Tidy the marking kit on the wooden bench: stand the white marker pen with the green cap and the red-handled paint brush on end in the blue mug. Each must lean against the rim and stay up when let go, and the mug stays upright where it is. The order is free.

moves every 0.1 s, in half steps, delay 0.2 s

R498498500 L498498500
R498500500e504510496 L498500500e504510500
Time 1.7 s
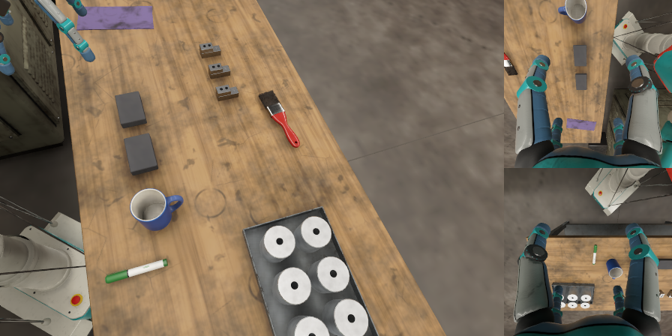C562 R413589243500600500543500591126t500427623i572500623m500572623r428500623e358548198 L434579340500600500457500410126t500573623i573500623m500427623r427500623e395548396

R498510502e512534492 L498510500e514528503
R500524502e520556489 L500522502e520548505
R500534500e520568491 L500532502e520558503
R500542500e518572491 L500542500e518564503
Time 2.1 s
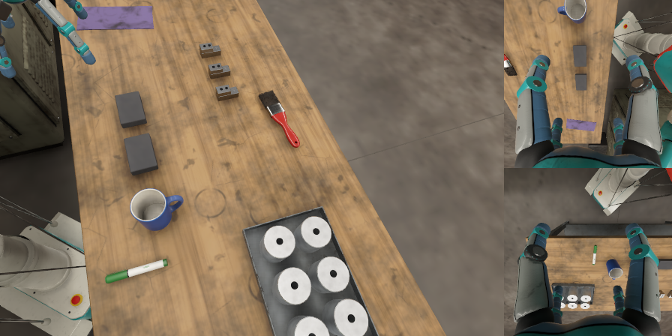C562 R413592244500600500542500591126t500427623i572500623m500572623r428500623e361555196 L434582340500600500456500410126t500573623i573500623m500427623r427500623e397554397

R498550500e518576491 L498550500e518568505
R498548500e516570493 L498548502e516562503
R500542500e512562496 L500540502e512556500
R498540500e512560498 L498540500e512554500
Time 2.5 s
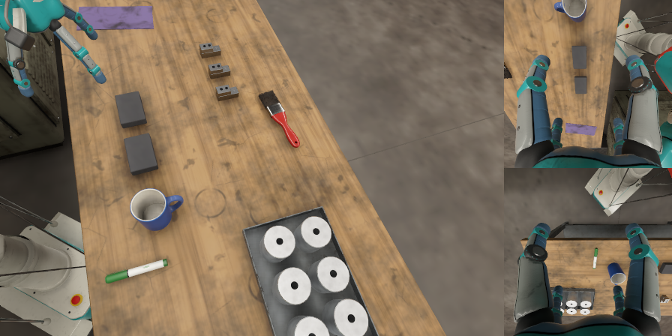C562 R414603243500600500543500591126t500427623i572500623m500572623r428500623e364571194 L434593340500600500456500410126t500573623i573500623m500427623r427500623e401568398

R498542500e512560496 L498542500e512554500
R498538500e510554498 L498538502e510550500
R498536502e510552500 L498536502e508548498
R498538502500500502500e510556500 L498538500e510550498
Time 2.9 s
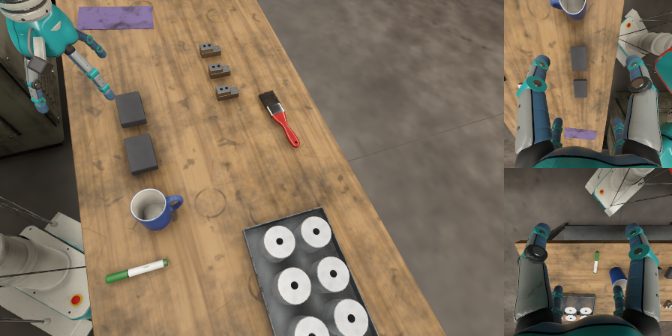C562 R414612243500600500542500591126t500427623i572500623m500572623r428500623e367583194 L434602340500600500456500410126t500573623i573500623m500427623r427500623e403580398

R498538500e510554498 L500538500e510548498
R500538500e510552498 L500538500e506544500
R498536500e510552498 L498534500e502540500
R498536502e510552498 L496534502e502540500
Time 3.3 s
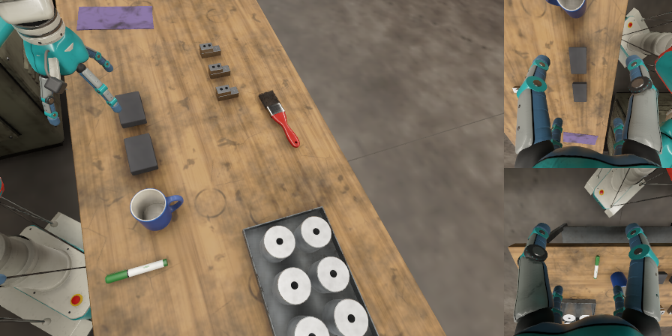C562 R414622243499600500543500591126t500427623i572500623m500572623r428500623e369595193 L435611340500600500456500410126t500573623i573500623m500427623r427500623e405591397

R498534502e510552498 L498534502e502538500
R498534500e510548498 L498534500e500536500
R498534500e508546498 L498534500e500538500
R498526500e506538500 L498528502e502538498
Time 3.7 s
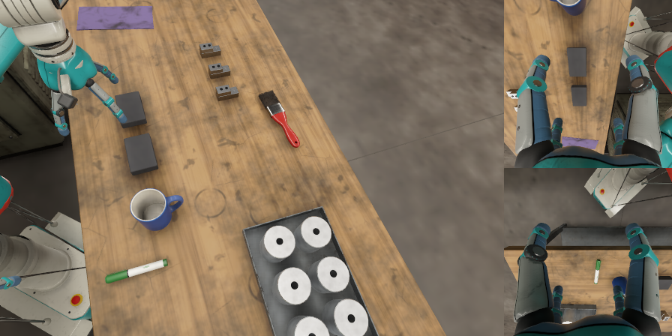C562 R414630243499600500542500591126t500427623i572500623m500572623r428500623e371606193 L434620340500600500456500410126t500573623i573500623m500427623r427500623e405599397

R498514502e504526500 L498516502e502530496
R496504502500500498500 L496504502
hold
hold
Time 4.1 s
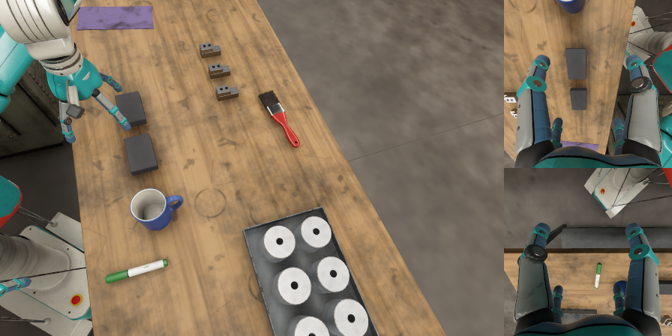C562 R414634244500600500542500591126t500427623i572500623m500572623r428500623e372612193 L434624340500600500456500410126t500573623i573500623m500427623r427500623e406605397

hold
hold
L518504509498494494500
L541508517494486488500
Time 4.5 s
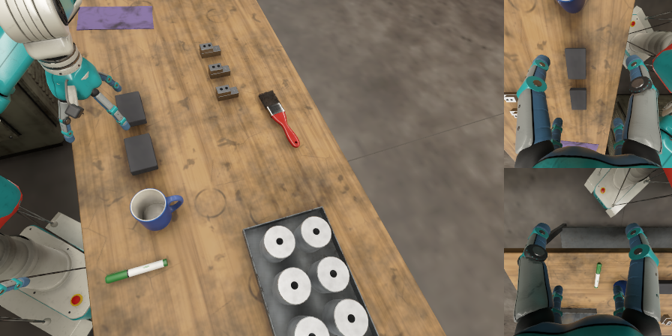C562 R413634244500600500542500591126t500427623i572500623m500572623r428500623e372612193 L434624340500600500456500410126t500573623i573500623m500427623r427500623e406605397

L567514528489478480500
L585518535487472476500
L591520537487472474500
L593520539487470472500
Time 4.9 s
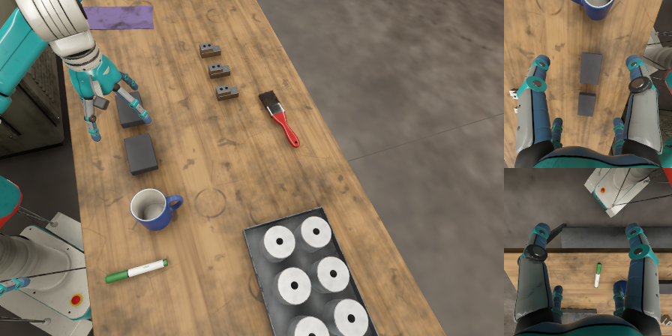C562 R413634244500600500542500591126t500427623i572500623m500572623r428500623e372612193 L448627345513599494471498404126t500573623i573500623m500427623r427500623e404608401

L593520539487470472500
L593520537487470472500
L591520535487470472500
L593522537487470472500
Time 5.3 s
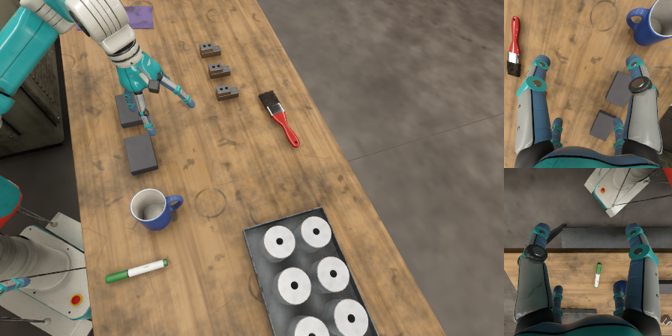C562 R413634244500600500542500591126t500427623i572500623m500572623r428500623e372612193 L470632353535593490492492401126t500573623i573500623m500427623r427500623e402612403

L591520537487472472500
L593520537485470469500
L591520535485470471500
L593520535487470472500
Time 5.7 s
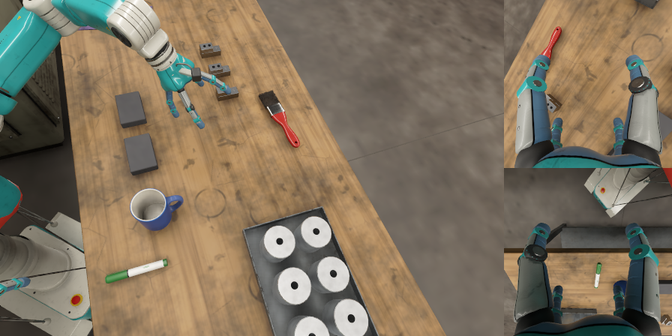C562 R413634244500600500542500591126t500427623i572500623m500572623r428500623e372612193 L491637361556582491512481402126t500573623i573500623m500427623r427500623e403614404

L593520535487472472500
L593522533485472471500e527498479
L593522533485470471500e533500473
L593518533487470472500
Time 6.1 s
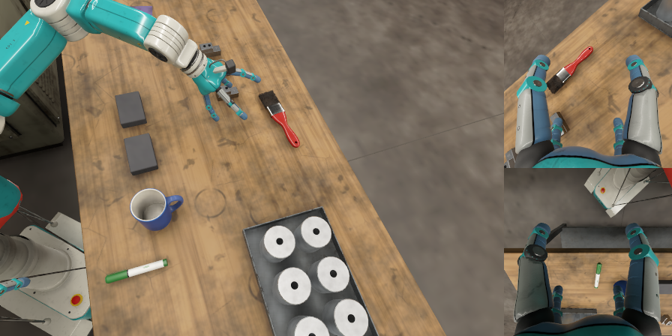C562 R413634244500600500542500591126t500427623i572500623m500572623r428500623e372612193 L512642369572569497528467410126t500573623i573500623m500427623r427500623e408615400

L593524533487470472500
L593526533485470471500
L593530531485470471500
L591532531487470472500
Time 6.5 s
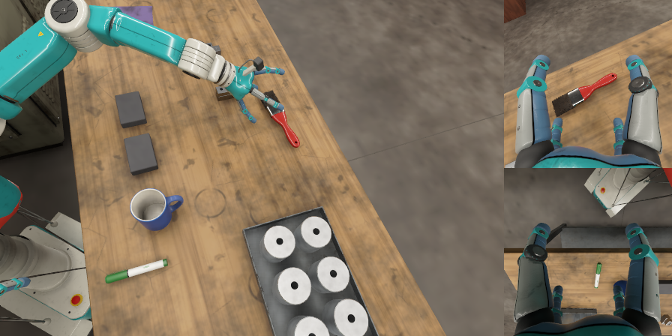C562 R413634244500600500542500591126t500427623i572500623m500572623r428500623e372612193 L533647377584553509539452422126t500573623i573500623m500427623r427500623e418618392

L577532527489474476500
L563532520489478480500
L546524514491484484500
L532518509494488488500
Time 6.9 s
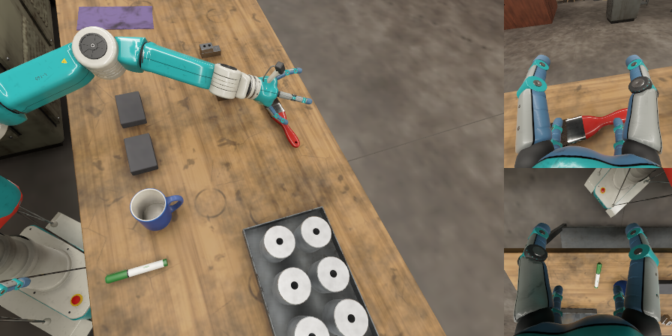C562 R413634244500600500542500591126t500427623i572500623m500572623r428500623e372612193 L551654384589539522543438435126t500573623i573500623m500427623r427500623e431627378

L518508507
hold
L500496500500500498500
hold
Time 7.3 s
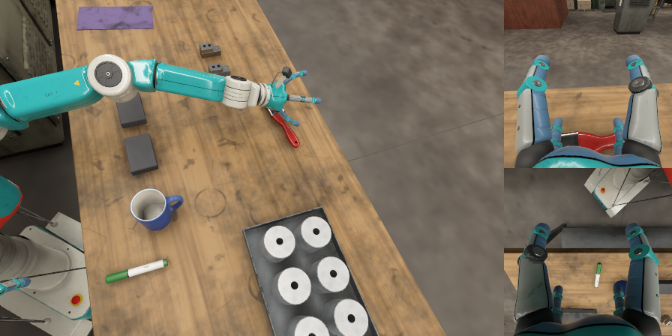C562 R413634243500600500542500591126t500427623i572500623m500572623r428500623e372612193 L556657385590535526543434439126t500573623i573500623m500427623r427500623e435633370

hold
hold
hold
hold
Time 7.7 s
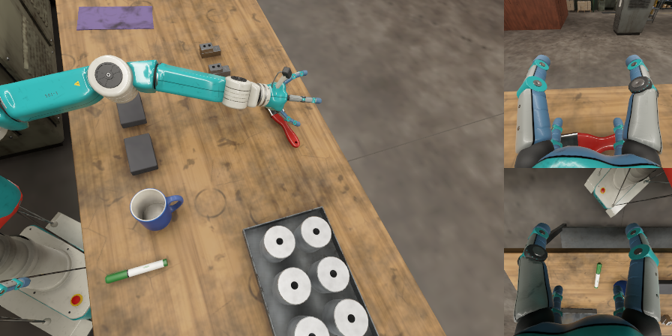C562 R413634244500600500542500591126t500427623i572500623m500572623r428500623e372612193 L556657385590534526543434438126t500573623i573500623m500427623r427500623e435633370

L498496502
L496494502
hold
hold
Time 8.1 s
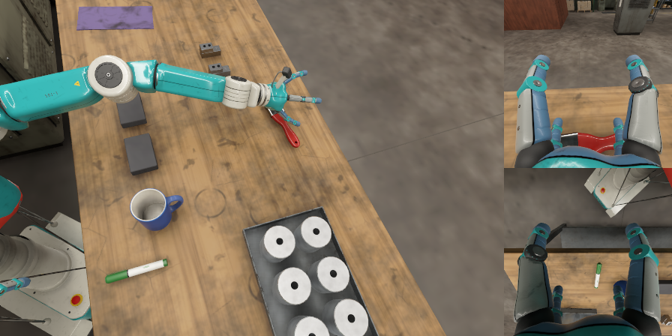C562 R413634244500600500542500591126t500427623i572500623m500572623r428500623e372612193 L556657385590534526543434439126t500573623i573500623m500427623r427500623e435633371

hold
hold
L498502502
L500506502
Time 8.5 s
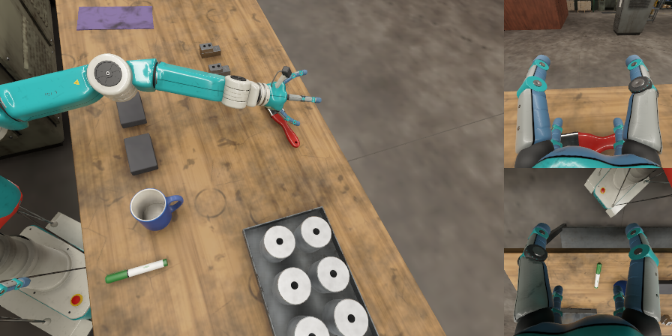C562 R413634244500600500542500591126t500427623i572500623m500572623r428500623e372612193 L555657385590534526543434439126t500573623i573500623m500427623r427500623e435633371

L500506502500500498500
L500504502
L500506504
L500506504
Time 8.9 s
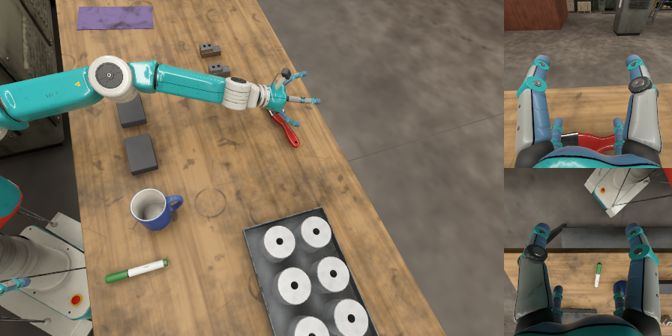C562 R413634244500600500542500591126t500427623i572500623m500572623r428500623e372612193 L556658386591533526542434438126t500573623i573500623m500427623r427500623e435634371

L500506502500500498500
L498506502
L498506502
L498506502
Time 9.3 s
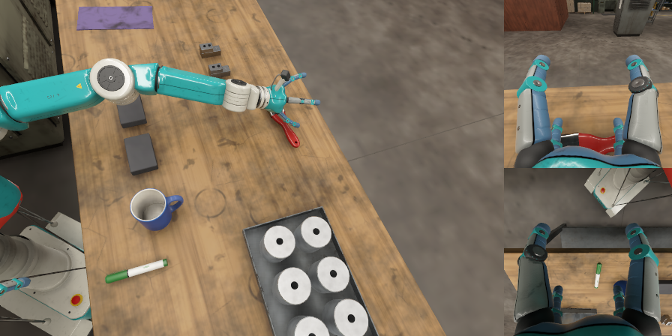C562 R413634244500600500542500591126t500427623i572500623m500572623r428500623e372612193 L556661386591533526542433438126t500573623i573500623m500427623r427500623e435636370

L498504500
L498502500
L498502500
L498504500
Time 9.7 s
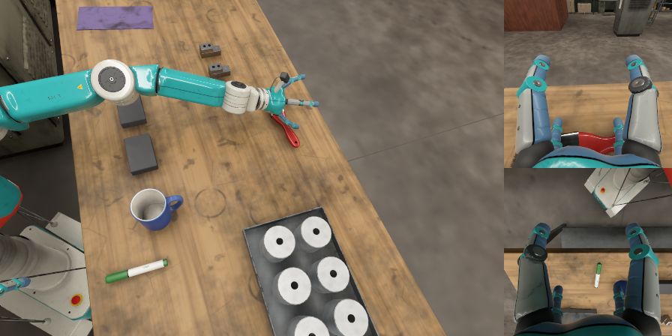C562 R413634244500600500542500591126t500427623i572500623m500572623r428500623e372612193 L556662386591532526542433438126t500573623i573500623m500427623r427500623e435636370

L498504500
L498502500
L498502502
L498502500
